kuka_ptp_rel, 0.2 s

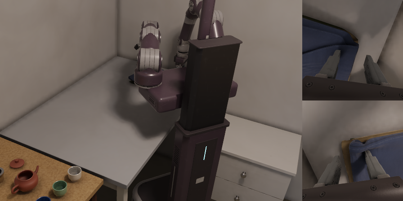R joints 7 39 28 92 0 21 -47, 443 -238 842, -1 0 -100, -64 77 1, 55. L joints -26 72 9 43 11 40 -122, 602 -110 856, 19 -23 -96, 61 -74 30, 55. Torso joints 734. Base. Camera -1153 826 1767, 75 -41 -51, -44 -89 6

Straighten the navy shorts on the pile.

R: PTP_REL {A1 0.04, A2 -1.49, A3 -0.44, A4 0.80, A5 0.12, A6 1.22, A7 -0.16}
R: GRIP(57.9)
L: PTP_REL {A1 0.03, A2 -1.99, A3 0.37, A4 1.36, A5 -0.05, A6 0.27, A7 0.04}
